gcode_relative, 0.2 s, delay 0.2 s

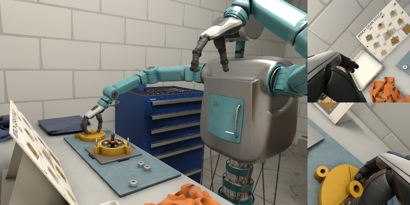R 605 -448 851, 0 0 -100, 100 3 0, 44, tips 15 17 124, 21 76 125, 4 76 125. L 446 220 1212, 0 0 -100, -100 0 0, 96, tips 15 12 123, 21 -106 124, 4 -106 125. Base. Camera 903 709 1226, -49 -85 -18, -87 49 4

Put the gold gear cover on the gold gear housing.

T1 G91 G1 X0.0 Y0.0 Z0.0 A0.0 B0.0 C0.0 S31.3
T1 M100 (thumb) 0.1 1.2 0.0
T1 M100 (index) 0.0 -2.9 0.0
T1 M100 (middle) 0.0 -3.7 0.0
